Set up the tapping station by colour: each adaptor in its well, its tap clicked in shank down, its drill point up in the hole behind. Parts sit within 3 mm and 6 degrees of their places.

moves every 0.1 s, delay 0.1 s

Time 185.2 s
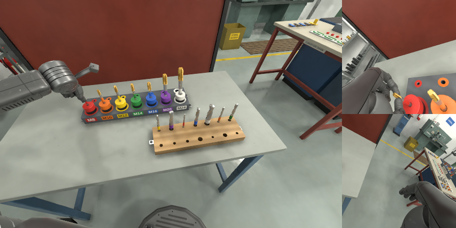C548 R640543284500600500518500598096t515488623i521606624m504606625r487607622l472604602e637551208 L405602363497600510566509425000t517461604i519443606m507455563r490457556l478458551e372552278 E511546

L500497501
L500495501
Lt505474478i507528477
L500496500
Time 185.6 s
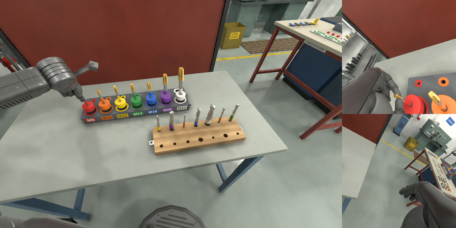C549 R640543283500600500518500598096t515488623i521606624m504606625r487607622l472604602e637551207 L405601361497600507565507425000t517461606i519445608m507455563r490457556l478458551e373552277 E511546

hold
hold
hold
L500499500
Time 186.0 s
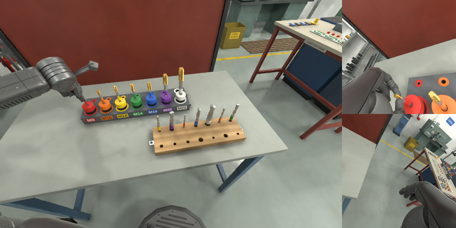C549 R640543283500600500518500598096t515488623i521606624m504606625r487607622l472604602e637551207 L405601361497600507566507425000t518461607i519445609m507455563r490457556l478458551e373552277 E511546

L500501500t503479484i505523483
Lt501492495i502509495
Lt500501500i500499500
Lt500501500
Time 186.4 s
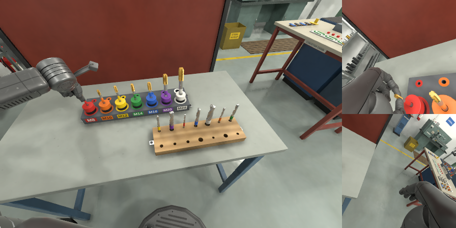C548 R640543283500600500518500598096t515488623i521606624m504606625r487607622l472604602e637551207 L405601361497600508566508425000t518463607i519444609m507455563r490457556l478458551e373552277 E511546

Lt500502500i499498500
Lt500502500i499498500
Lt500506500i499495500m500500502r500501501l500501501
Lt500506500i499493499m500501506r500503503
Li499495499r500502506l501502505
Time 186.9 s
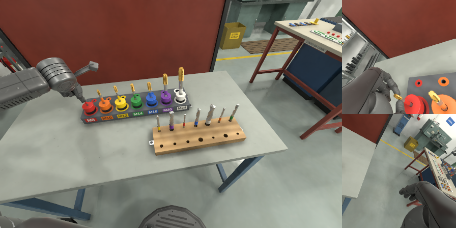C549 R640543283500600500518500598096t515488623i521606624m504606625r487607622l472604602e637551207 L405601361497600508566508425006t517468607i518438608m507456565r490459557l478459551e373552277 E511546

Li500498500m500500506r500501504l501501503
Lm500500506r500500503l501501506
L500500501i500501500r500500502
L500499501m500500503r500500502l500501504
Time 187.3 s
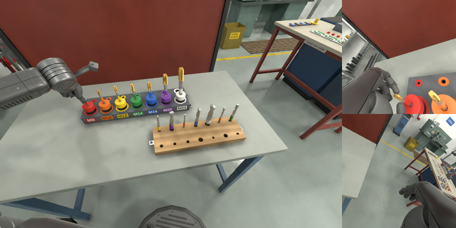C548 R640543283500600500518500598096t515488623i521606624m504606625r487607622l472604602e637551207 L405601361497600508566508425008t517470607i518436608m507456573r490460562l479460558e373552277 E511546

L500495500r500500502
L501488500t500502500i500497500r500500502
L507479501500501500500t499508501i499492499r500500502
L515473503500503500500t499508500i499491500r500500502
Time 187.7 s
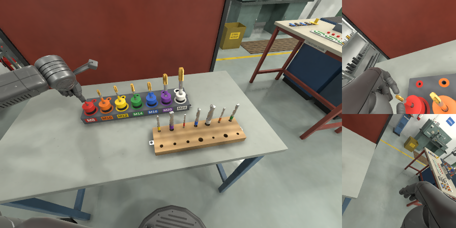C548 R640543283500600500518500598096t515488623i521606624m504606625r487607622l472604602e637551207 L406597361497600508565508425013t517473607i517433608m507456574r490460565l478461559e373551278 E511546

L530475506499506500500i499494500
L542481509499509500500e513491524
L553487511499511500500
L557487512500512501500t500501500
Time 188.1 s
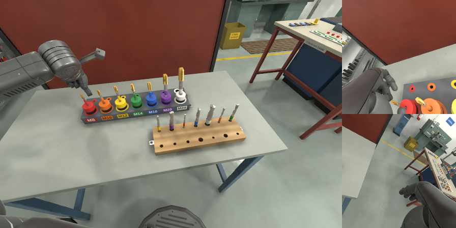C548 R640543283500600500518500598096t515488623i521606624m504606625r487607622l472604602e637551207 L420590364498600507557507418021t516478607i517427608m507456574r490460566l478461559e378549286 E511546

L559488512499512500500
L559487512499512500500
L558487511499512500500e529491532
L558487511500512500500e531489530
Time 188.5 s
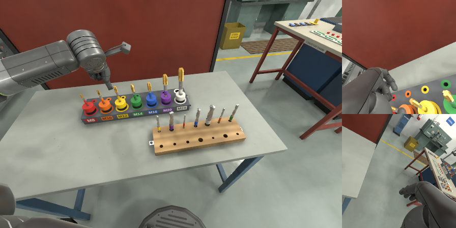C548 R640543283500600500518500598096t515488623i521606624m504606625r487607622l472604602e637551207 L443585368498600506544507410022t517479607i517427608m507456574r490460566l478461559e388547299 E511546

L558487511500512500500
L558487511500512500500
L558488511499512500500
L558487511500512500500e540491524
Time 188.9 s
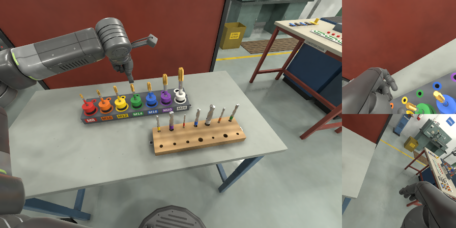C549 R640543283500600500518500598096t515488623i521606624m504606625r487607622l472604602e637551207 L465580373499600506529506404022t517479607i517427608m507456574r490460566l478461559e402543310 E511546

L558487511500512500500e540491521
L558487511500512500500e543489519
L558487511499512499500
L556486511500512499500
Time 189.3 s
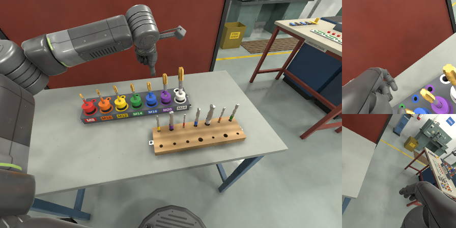C549 R640543283500600500518500598096t515488623i521606624m504606625r487607622l472604602e637551207 L488575377499600505513505401022t517479607i517427608m507456574r490460566l478461559e419539318 E511546

L554488510500512500500
L550490509500511500500
L540494507500508500500
L529500505500506499500
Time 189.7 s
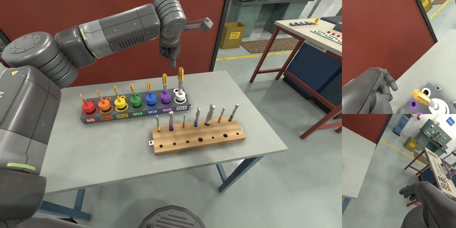C549 R640543283500600500518500598096t515488623i521606624m504606625r487607622l472604602e637551207 L507571380500600505499505400022t517479607i517427608m507456574r490460566l478461559e435538322 E511546

L515508502
L505511501e504504501
L500509499e500501500
hold
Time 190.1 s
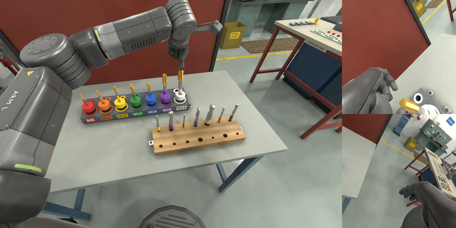C549 R640543283500600500518500598096t515488623i521606624m504606625r487607622l472604602e637551207 L511575381500600504497505400022t517479607i517427608m507456574r490460566l478461559e438539322 E511546

L499499499
hold
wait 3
L497499499
hold
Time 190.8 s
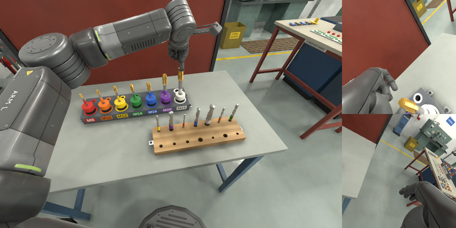C549 R640543283500600500518500598096t515488623i521606624m504606625r487607622l472604602e637551207 L511575381501600505497505400022t517479607i517427608m507456574r490460566l478461559e438539322 E511546

hold
hold
L498502499
L497506499500501500500
L496512499
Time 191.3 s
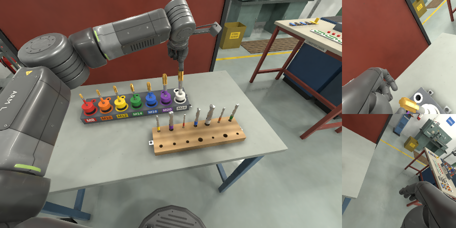C549 R640543283500600500518500598096t515488623i521606624m504606625r487607622l472604602e637551207 L511576381500600505497505400022t517479607i517427608m507456574r490460566l478461559e437539322 E511546

L496516500t500497500i500503500
L497515500t501495500i501505500
L498511500501500500500i501505500
Li501505500
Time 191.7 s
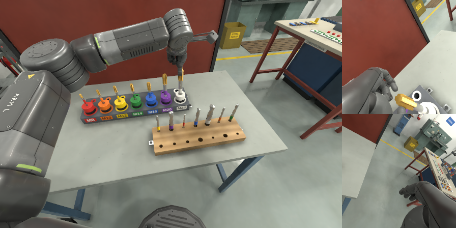C549 R640543283500600500518500598096t515488623i521606624m504606625r487607622l472604602e637551207 L510581381500600505496505400017t517475607i517431608m507456574r490460566l478461559e436543322 E511546

L499501499t500498500i500505500
Li500505500
Lt500498500i500505500
Lt500497500i500501500
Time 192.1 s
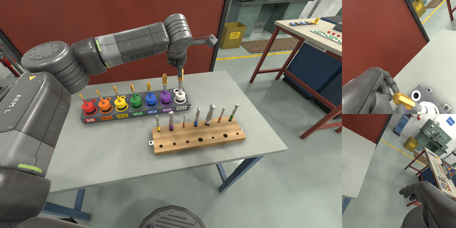C549 R640543283500600500518500598096t515488623i521606624m504606625r487607622l472604602e637551207 L510582381500600506496506400011t517473607i518437608m507456574r490460566l478461559e436543322 E511546

Lt500498498i501503498
Lt501492496i502508495m500500498r500499498l501499498
Lt501487494i503514493m500500497r500500497
Lt501486494i502514493m500500497r500500497l501500497
L499501499t502479489i504521487m500500497r500500497l500500498
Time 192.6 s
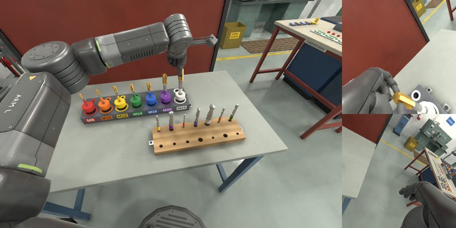C549 R640543283500600500518500598096t515488623i521606624m504606625r487607622l472604602e637551207 L510582381500600505496505400009t518471606i518438608m507456571r490460563l479460557e436543322 E511546

L500507498t503473484i506525481m500500497r500500497l500500498
L500513497t503473483i506526480m500500497r500500497l500500498
L500518497t504471482i507528479m500500497r500500497l501499498
L500520498m500500497l501499498
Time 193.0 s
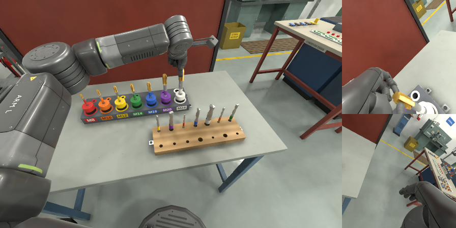C548 R640543283500600500518500598096t515488623i521606624m504606625r487607622l472604602e637551207 L511583381501600507496507400008t517469605i518436607m507456567r490460560l479460554e436544323 E511546

L499520499m500500497r500499497l500499498
hold
Lt505474485i507531482m500499498l500500498
hold
Lm500499498r499499499l500499499
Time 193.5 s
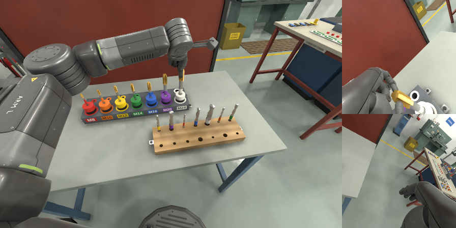C548 R640543284500600501518499598096t515488623i521606624m504606625r487607622l472604602e637551208 L511583381502600508496508400008t517468604i518434606m507455563r490458557l478459551e436544324 E511546

L498518500
hold
Lr500498499
hold
hold
L498520500
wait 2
L498520501
hold
L498520501497500502500
hold
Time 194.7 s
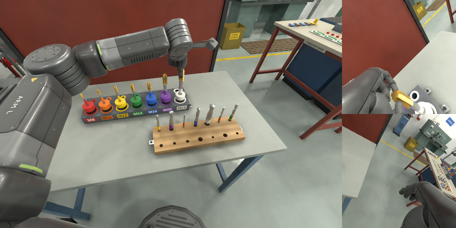C548 R640543284500600501518499598096t515488623i521606624m504606625r487607622l472604602e637551208 L511583381502600508496508400008t517468604i518434606m507455562r490457556l478458551e436544324 E511546

hold
L499517500
L498514500
L498507500
L498500501
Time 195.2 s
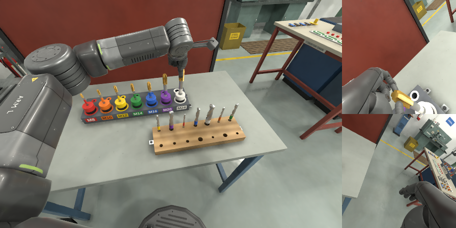C548 R640543284500600500518500598096t515488623i521606624m504606625r487607622l472604602e637551208 L511583381501600507496507400008t517468604i518434606m507455562r490457556l478458551e436544324 E511546

L499496501
L499494501e504492500
L499494500t504473482i507530479
hold
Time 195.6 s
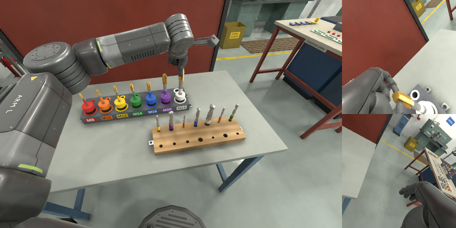C549 R640543283500600500518500598096t515488623i521606624m504606625r487607622l472604602e637551206 L511582380500600505496505400008t517468607i518436608m507455562r490457556l478458551e436542322 E511546

L499495499
hold
hold
L499497499t505472480
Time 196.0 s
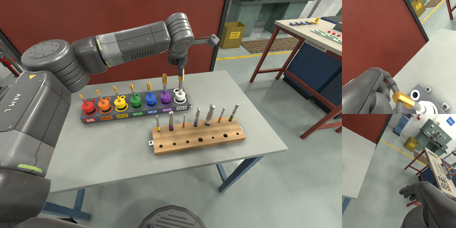C549 R640543283500600500518500598096t515488623i521606624m504606625r487607622l472604602e637551206 L511582380500600505496505400008t517468607i518436608m507455562r490457556l478458551e436542322 E511546

L499500499t503478486i505524485
L499500498t501492496i502509496
Lt500501500i500499500
Lt500501500
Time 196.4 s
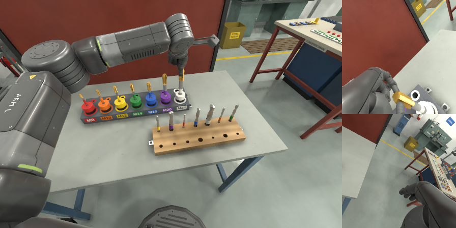C549 R640543283500600500518500598096t515488623i521606624m504606625r487607622l472604602e637551207 L511582380500600506496506400008t517469607i518436609m507455562r490457556l478458551e436542322 E511546

Lt500502500i499498500
Lt500503500i500498500
Lt499506500i499495499m500501502r500501501l500501501
Lt500507499i499494499m500501506r500500503l500500503
Lt500504499i499496499r500501504l501502505
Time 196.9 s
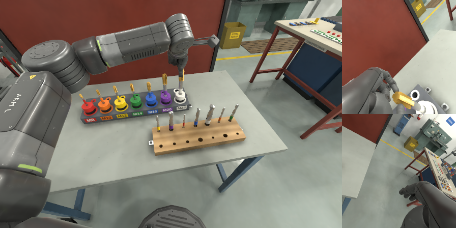C549 R640543283500600500518500598096t515488623i521606624m504606625r487607622l472604602e637551207 L511582380500600505496505400016t516474607i517431608m507456563r490457556l478459552e436542322 E511546

Lm500500506r500503505l500501503
Lm500500506r500502506l501502504
Lr500500503
Lm500500503r500500503l501501503
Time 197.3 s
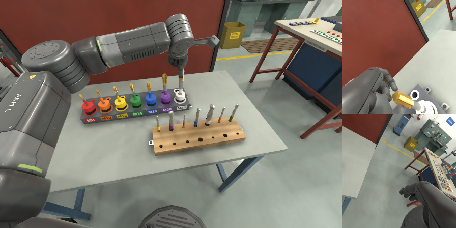C549 R640543283500600500518500598096t515488623i521606624m504606625r487607622l472604602e637551207 L511582380500600505496505400020t516477606i517429608m507456572r490460563l478461557e436542322 E511546

L499494500r500500502
L499488499
L502481496r500500501l500500501
L506480490500502500500
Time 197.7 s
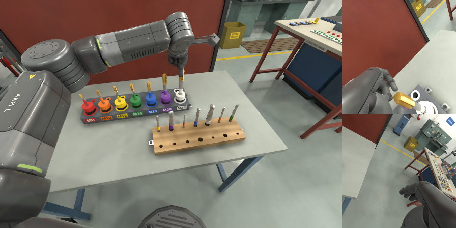C549 R640543283500600500518500598096t515488623i521606624m504606625r487607622l472604602e637551207 L511580380500600505496505400020t516477606i517429608m507456574r490459565l479461559e437541322 E511546

L513487482500504500500
L520498473500507500500
L527509465500508500500
L531513460500509500500e512502501
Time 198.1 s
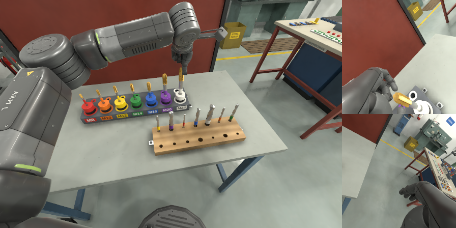C549 R640543283500600500518500598096t515488623i521606624m504606625r487607622l472604602e637551207 L517577373500600505490505401020t516477606i517429608m507456574r490459566l479461560e439540323 E511546

L533515458500510500500
L534515457500510500500
L533517458499510500500
L531515460499509500500
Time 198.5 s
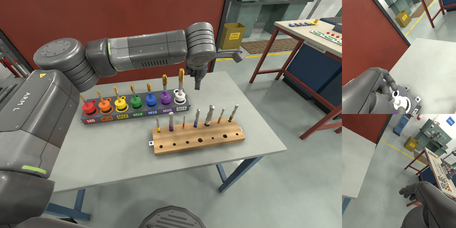C548 R640544283500600500518500598096t515488623i521606624m504606625r487607622l472604602e637551207 L530583357500600506477506403020t516477606i517429608m507456574r490459566l479461560e446543323 E511546

L524516468499508500500
L517517476500506499500
L509517487e507507501
L503513495
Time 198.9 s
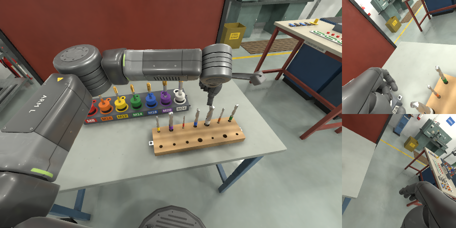C548 R640544283500600500518500598096t515488623i521606624m504606625r487607622l472604602e636551207 L539590346501600505468505405020t516477606i517429608m507456574r490459566l479461560e450546324 E511546

L500508499
hold
hold
hold
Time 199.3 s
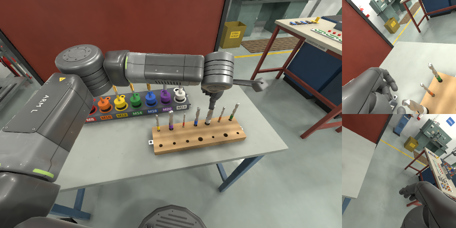C549 R640542283500600500518500598096t515488623i521606624m504606625r487607622l472604602e637550207 L540591344502600505468505406020t516477606i517429608m507456574r490459566l479461560e451545323 E511546

L499503500
L499507500500501500500
L499514499
L498517499t501497500i501503500
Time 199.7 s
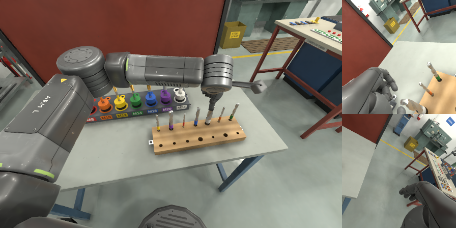C549 R640542283500600500518500598096t515488623i521606624m504606625r487607622l472604602e637550207 L540594345502600505467505406020t516477606i517429608m507456574r490459566l479461560e451547323 E511546

L498517499t501495500i501505500
L498512500
Li500505500
Li500505500
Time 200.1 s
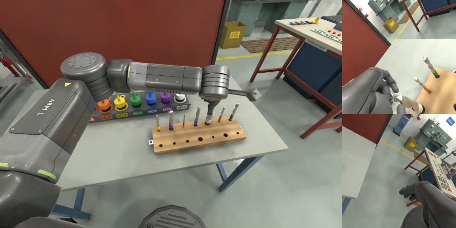C549 R640542283500600500518500598096t515488623i521606624m504606625r487607622l472604602e637550207 L540599344502600505467505406012t517472606i518434608m507456574r490459566l479461560e450550323 E511546

Lt500499500i500505500
Lt500498500i501505500
Lt500496500i500501500
Lt500498499i500502499
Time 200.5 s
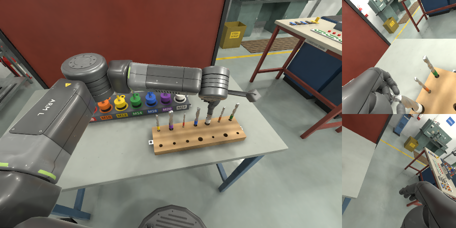C549 R640542283500600500518500598096t515488623i521606624m504606625r487607622l472604602e637550207 L540599344502600505467505406009t517471607i518438608m507456574r490459566l479461560e450550324 E511546

Lt501494497i501507496m500500498r500500498l500499498
Lt501490495i502511494m500500497r500500497l501500497
Lt501489495i502511494m500500497l501499497
L499496499t501488495i502513494m500500497r500500497l501499497
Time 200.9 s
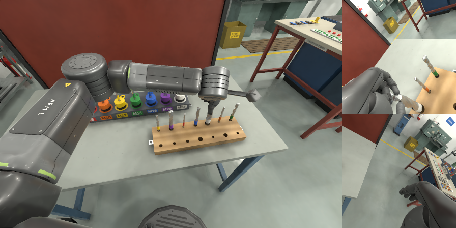C549 R640542283500600500518500598096t515488623i521606624m504606625r487607622l472604602e637550207 L540599344502600505467505406007t518469606i518438608m507456571r490459563l479461557e450550323 E511546

L499491499m500500497r500500497
L500480500500500500500m500500497l500500498
L499468500i503513493m500500497r500500497l500500498e503480498
L497463505
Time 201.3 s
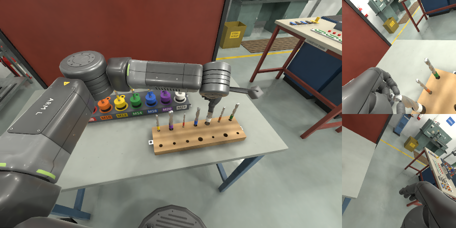C549 R640542283500600500518500598096t515488623i521606624m504606625r487607622l472604602e636551207 L540594344501600504467505406007t518469607i518439608m507456567r490459560l479460554e451547323 E511546

L494466514m500500497r500499497l500499498
L490477527
L486481541
L483484551m500499498r500499499l500499499
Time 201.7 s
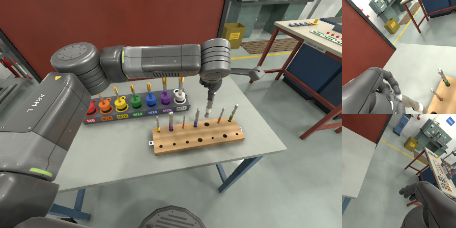C548 R640544283500600500518500598096t515488623i521606624m504606625r487607622l472604602e636551207 L537585354501600505467505406007t517469607i520439609m507456564r490459557l478459552e448544324 E511546

L481484556
L481484556e499495500
L481483556r499499499l500500499e504494500
L478483555e505496500
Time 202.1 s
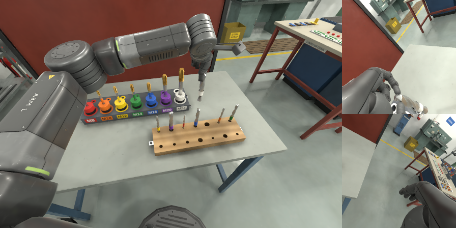C549 R640543283500600500518500598096t515488623i521606624m504606625r487607622l472604602e637551207 L530579375501600504467504406007t517469607i520439609m507455563r490458557l478458551e447541323 E511546

L474482551e503495499
L466485544
L458486536
L456495526
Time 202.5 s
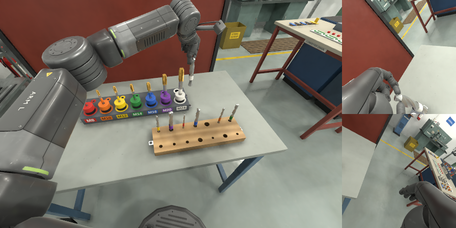C549 R640543283500600500518500598096t515488623i521606624m504606625r487607622l472604602e636551206 L519574393501600504467504406007t517469607i520439609m507455563r490457556l478458551e446541323 E511546

L462508517
L475522509
L487533504t503488493
L496533501
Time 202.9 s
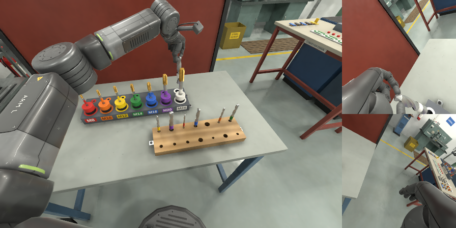C549 R640543283500600500518500598096t515488623i521606624m504606625r487607622l472604602e637551206 L508581398501600505467505406007t518469607i520439609m507455563r490457556l478458551e439546323 E511546

L499526499e496511500
L499513499
hold
L499499499
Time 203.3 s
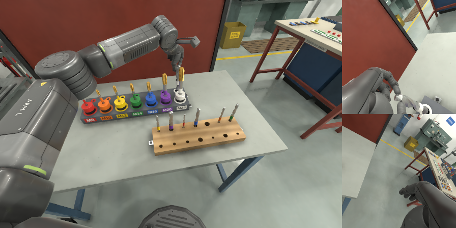C549 R640543283500600500518500598096t515488623i521606624m504606625r487607622l472604602e637551206 L508588398501600505467505406007t519469607i520439609m507455563r490457556l478458551e438548323 E511546

hold
hold
L499498499
hold
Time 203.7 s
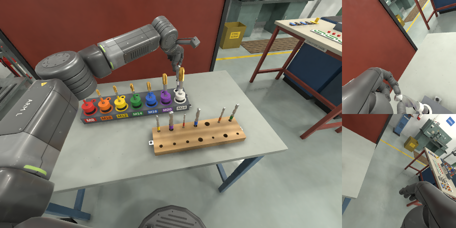C549 R640543283500600500518500598096t515488623i521606624m504606625r487607622l472604602e637551206 L508588398501600505467505406007t519469607i520439609m507455563r490457556l478458551e438549323 E511546

hold
L499498498
hold
hold
hold
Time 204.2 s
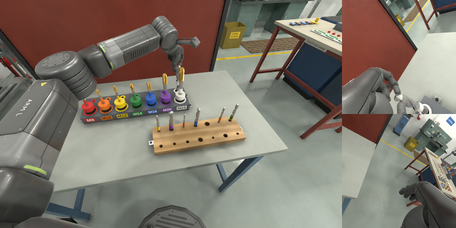C549 R640543283500600500518500598096t515488623i521606624m504606625r487607622l472604602e637551206 L508588398501600505467505406007t519469607i520439609m507455563r490457556l478458551e438549323 E511546

L497500499
L495502499
L495505499
L497507499
